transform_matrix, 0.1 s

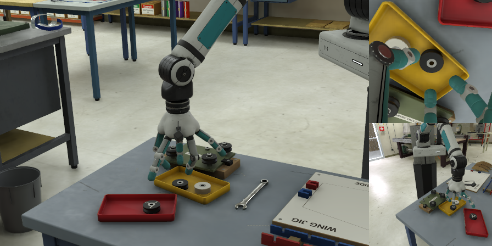R 677 169 74, 0 0 -100, 39 -92 0, 53, tips 0 -35 147, 112 -36 129, 20 28 147, -20 27 147, -112 -37 129. Base. Camera 965 1485 690, -21 -91 -35, -97 24 -4
matrix: 0.920 0.391 0.004 0.677 0.391 -0.920 0.002 0.169 0.005 0.000 -1.000 0.074; gripper: 0.053; thumb: 0.000 -0.035 0.147; index: 0.112 -0.036 0.129; middle: 0.020 0.028 0.147; ring: -0.020 0.027 0.147; little: -0.112 -0.037 0.129
base: 0.000 0.000 0.000

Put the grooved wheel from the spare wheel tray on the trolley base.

matrix: 0.977 0.212 0.001 0.671 0.212 -0.977 -0.003 0.162 0.000 0.003 -1.000 0.074; index: 0.112 -0.036 0.130
